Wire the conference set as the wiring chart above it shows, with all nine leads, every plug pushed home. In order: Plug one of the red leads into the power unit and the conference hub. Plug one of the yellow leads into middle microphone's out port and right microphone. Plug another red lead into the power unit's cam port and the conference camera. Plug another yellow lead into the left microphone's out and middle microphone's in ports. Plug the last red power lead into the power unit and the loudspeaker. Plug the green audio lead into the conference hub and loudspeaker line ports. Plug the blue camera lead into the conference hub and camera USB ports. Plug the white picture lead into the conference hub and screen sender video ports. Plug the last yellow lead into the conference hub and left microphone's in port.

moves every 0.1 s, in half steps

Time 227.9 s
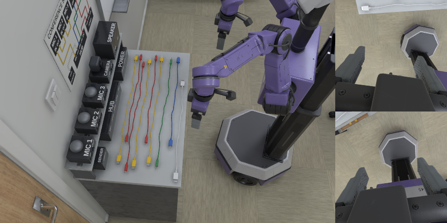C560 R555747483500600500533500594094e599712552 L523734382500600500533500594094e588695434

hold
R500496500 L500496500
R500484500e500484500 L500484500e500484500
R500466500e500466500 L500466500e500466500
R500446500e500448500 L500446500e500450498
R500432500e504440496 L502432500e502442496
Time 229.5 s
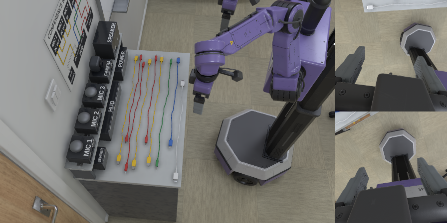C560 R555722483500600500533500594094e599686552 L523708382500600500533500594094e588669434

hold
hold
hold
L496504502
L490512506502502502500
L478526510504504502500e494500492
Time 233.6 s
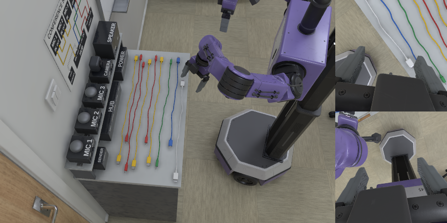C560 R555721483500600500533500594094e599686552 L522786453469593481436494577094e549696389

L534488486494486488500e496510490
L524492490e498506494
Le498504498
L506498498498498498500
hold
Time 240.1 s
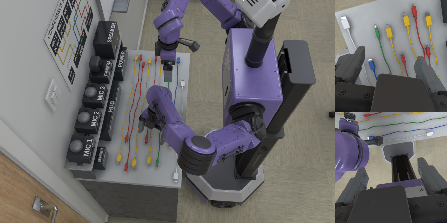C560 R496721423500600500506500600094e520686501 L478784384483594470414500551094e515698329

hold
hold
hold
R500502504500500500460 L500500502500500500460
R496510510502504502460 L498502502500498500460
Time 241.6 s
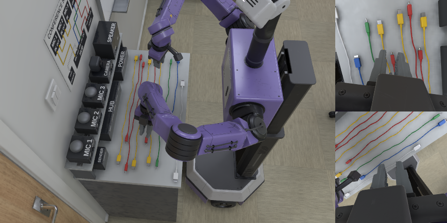C560 R485748452492599515552491585020e521695522 L470790390486592464408501539020e506700342

R465588602514546512500 L474520524494488502500
R465586600514546510500 L474520524494486502500
R465586600514546510500 L474518524496486504500
R465588602514546510500 L474518524496488504500
R465588602514546512500 L474520524496488504500
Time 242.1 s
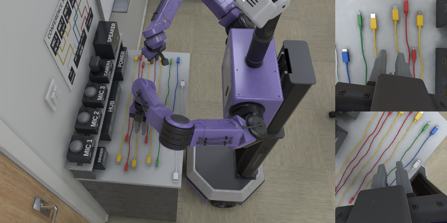C560 R478766472492596527577489563020e522702531 L465794395488590459405501530020e501703351

R465588602514546512500 L474520524496488502500
R467588600516546512500e500544528 L474520524496488502500
R465586600514546512500 L472520524496488502500
R467586600514546512500 L474520524496488502500
R465586600514546512500 L474520524496488502500
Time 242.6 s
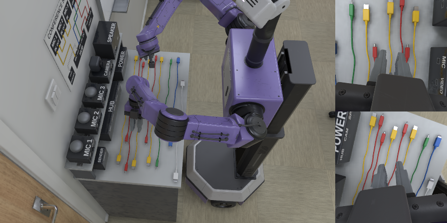C560 R471783493495592538594491534020e522711537 L459798400491589455402501522020e498708359

R467588600514546512500 L474520524496488502500
R465588596514546512500 L472522522494488502500
R463586590514544512500 L468526518494488502500
R459582574514540510500 L462536514496488502500
R455574556512534510500 L458544508498490502500
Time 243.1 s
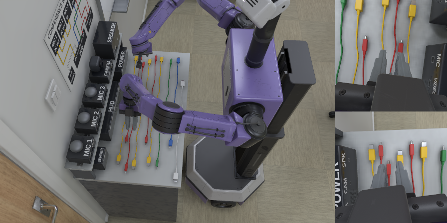C560 R464801511502588547600497502020e520720538 L453803404494587451401501513020e495714369

R460560534508524508500 L460546502498494502500
R466542518504514506500 L468538498
R480524506 L480524498
L492510500500500502500
L498502500
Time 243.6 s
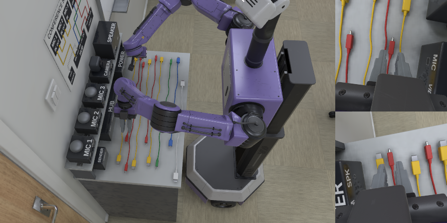C560 R458810516504587550600500491020e515725534 L447810404495586450401501511020e494721373

hold
hold
R508506530500500500480
R513514556500502500500
R515522560
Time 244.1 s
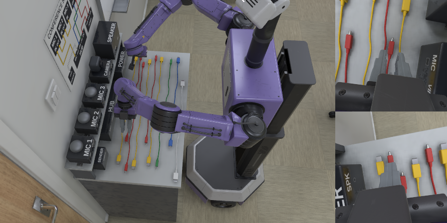C560 R458811519504587550600500491000e517726536 L447810404495587450401500511020e494721373

R510524536
R504522512
R500516500
R498512498
R500508500
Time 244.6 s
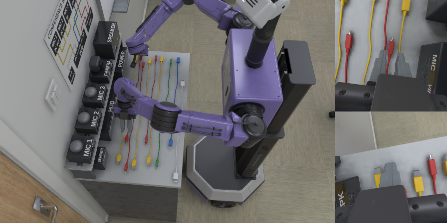C560 R459815524505587550600500490000e518728538 L447810404495587450401500511020e494721373

R504506502
R510502500
R514502500
R514500498e506506508
R512494500
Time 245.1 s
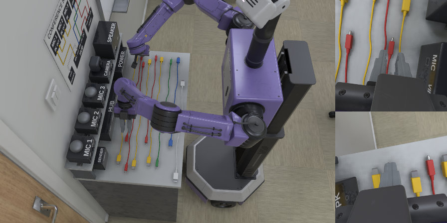C560 R461815524504587550600501490000e519728539 L447810404495587450401500510020e494721373

R506486496500500498520
R494476472
R485472448
R485476446
R490480462
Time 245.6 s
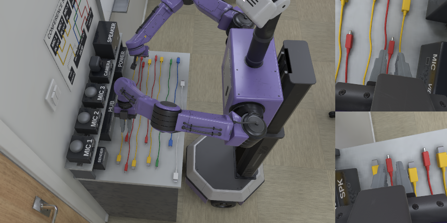C560 R460811518505587550600500491020e517726536 L447810404495587450401500511020e494721373

hold
hold
hold
hold
hold
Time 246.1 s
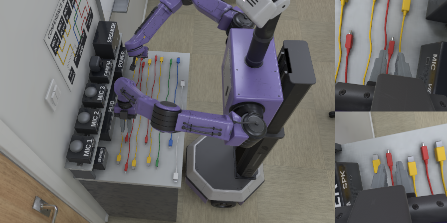C560 R460810516505587550600500490020e516726535 L447810404495587450401500511020e494721373

R498504502 L500504496500500500495
R498508506 L500510494
R498518510 L498518490500498500500
R500524514500502500500 L498526486
R500534518 L498534480
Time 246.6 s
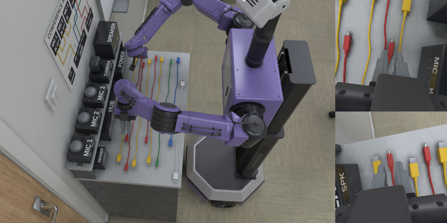C560 R459812517505587550600500490020e516727535 L447812403495587450400500510015e493722372

R502540522 L498540476500498500500
R502536520 L498536478
R502526516 L498526484
R502514510
L500508494
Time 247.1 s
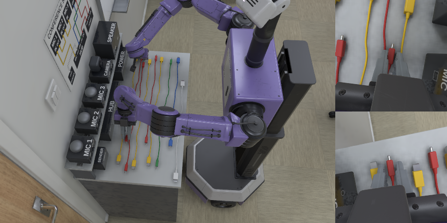C560 R459818521505587550599500489020e516730536 L447818400496587450400500509015e493725371

hold
hold
R500502500500500500480 L500508496500500500485
hold
L498506496
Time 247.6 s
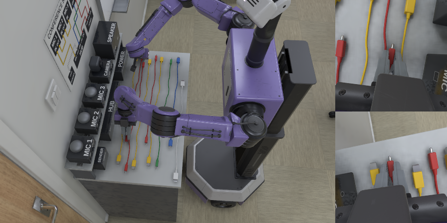C560 R460818521505587549599500490011e516730536 L447818400496587450400500509011e493726371

hold
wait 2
R498494498 L498498498
R498484496 L498488500
R498464492500498500500 L502470504500504500500
R502448488500494500500 L506450512500508500500
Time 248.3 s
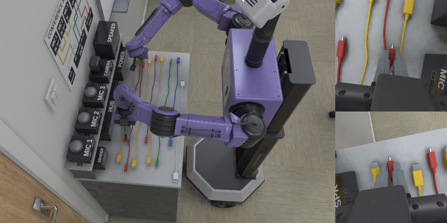C560 R459815520505587549600500490011e517729536 L446815400495587451400500510011e493724370

R508440486498484502500 L516438520500518500500
R512440486498472504500 L522434528500528500500
R516444484496462506500 L528436534500536500500
R516446482494456506500 L530438538500542500500
R518448482494454506500 L532440538500546500500
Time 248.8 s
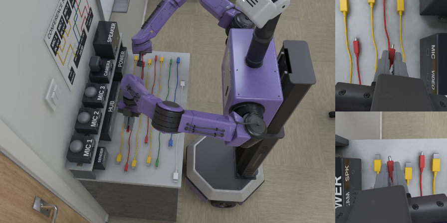C560 R462804517491588547599504512011e523722541 L451803406484587453405499531011e495714369

R518448484494454506500e556484543 L534442536500548500500
R520448484494454506500 L532446538500548498500
R518450484494452506500 L530452538498546498500
R514460482494452506500 L524470544498546500500
R510476480494452506500 L518490550500548500500
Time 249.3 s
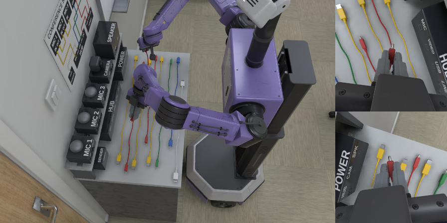C560 R465794514473589537590509543011e535719550 L457793414470587460420500560011e499704368

R504498474494452506500 L511508558500548500500
R500516468494452506500 L507520564502548498500
R496530460494452506500 L505526568500548500500
R494534456494452508500 L505530572502546500500
R494536452494452508500 L505528574500548500500
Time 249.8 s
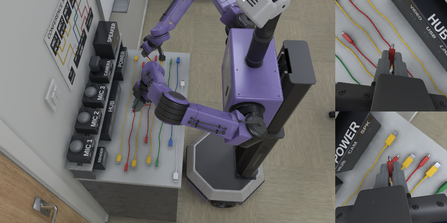C560 R465797508461589524572514568011e540722554 L458797426460587471442500581011e499705372

R494534450494452508500 L507528574502548500500
R494536450494452506500 L507528574502548500500
R492534452494452506500 L507528576502548500500
R488532454492452506500 L507528580500548500500
R480528456492452508500 L503526584500548500500
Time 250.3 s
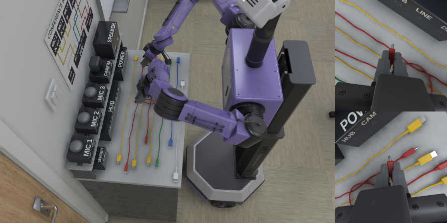C560 R463804497451587504542520588011e541725555 L459803443452587487475500597011e498710379

R468520462492452508500e496518500 L493524580500548500500
R456514466494454508500e488514496 L479520572502548500500
R448510467494458506500 L461518562502544500500
R444506469494464504500 L445514551502536500500
R444504473496474504500 L438510539502524500500
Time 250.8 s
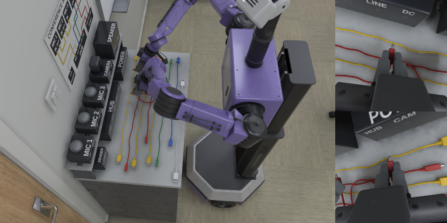C560 R455807490449585485514525596011e538728553 L454807456451587502504500600011e497716384

R446504479 L438506531502514500500
R456504486 L450504522
R466502490500498500500 L464500516
R480498494 L480500508
hold
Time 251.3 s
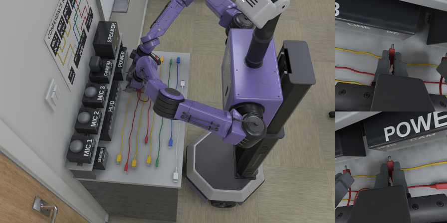C560 R447808487450585482509526596011e531727549 L445808460451587505509499600011e496721387

hold
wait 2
R496502506 L494500496498502500500
R492504510 L488502492
R488504512 L484502492
R486502508 L484502496
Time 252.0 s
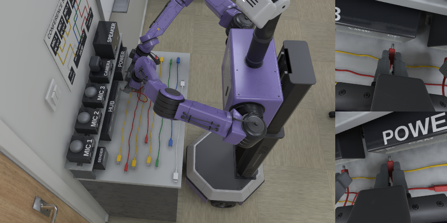C560 R446808489450585482509526596011e531727549 L444808459451587505509500600011e496722387

R486500504 L484500498
R486500502 L484500500
R486500500 L486500502
R484502500 L486502502
R478504502 L480506502
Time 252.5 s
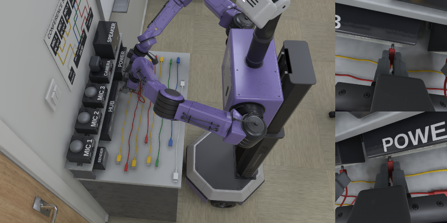C560 R443808489450585482509526596011e529727548 L441808459451587504509500600011e496723387

R472508502 L472510502
R470510502 L470512504
R468512502 L466512504
R470512502
R472510502 L472510504
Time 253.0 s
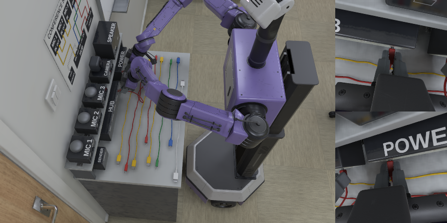C560 R441808489450585482509526596011e527727546 L439808460451587504509501600011e496725388

R490504502 L488506502
R500500500 L500500500
R504498500 L504498500
R506496500 L506496500
hold
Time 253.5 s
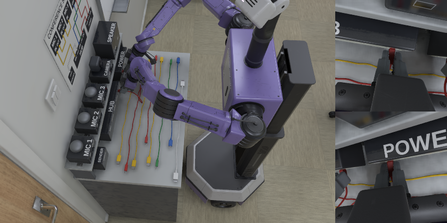C560 R441809489450585482509526596011e528727547 L439808460451587504509500600011e496724387

L506496498
R506496500 L506496500
hold
hold
hold
R506496500500500500512 L506496500500500500512
